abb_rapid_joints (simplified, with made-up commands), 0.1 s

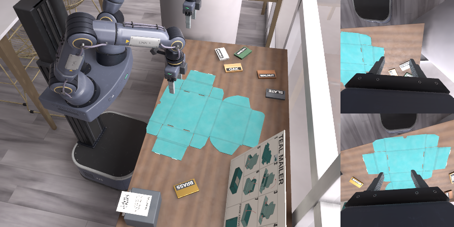R joints -23 37 4 83 -21 71 35, 490 -48 227, -1 0 -100, 0 100 0, 76. L joints 11 12 -2 96 -21 69 -5, 420 355 242, -1 0 -100, 0 100 0, 69. Torso joints 522. Base. Camera 810 -831 1112, -26 56 -79, 93 36 -5
T_ROB_R: MoveAbsJ [-23.0,37.2,3.9,82.6,-21.5,71.1,35.2], v10, fine, tool0;
T_ROB_R: g_MoveTo 76.1;
T_ROB_L: MoveAbsJ [10.9,12.1,-1.5,96.0,-20.8,69.1,-5.3], v10, fine, tool0;
T_ROB_L: g_MoveTo 68.9;
Set_torso [522.0];
Set_base [0.0,0.0,0.0];

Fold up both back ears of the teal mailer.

T_ROB_R: MoveAbsJ [-18.6,39.4,2.9,81.6,-22.1,67.9,30.9], v300, fine, tool0;
T_ROB_R: g_MoveTo 36.1;
T_ROB_L: MoveAbsJ [8.3,19.2,-0.6,94.0,-21.6,65.0,0.1], v300, fine, tool0;
T_ROB_L: g_MoveTo 28.9;
Set_base [-0.1,0.2,0.0];
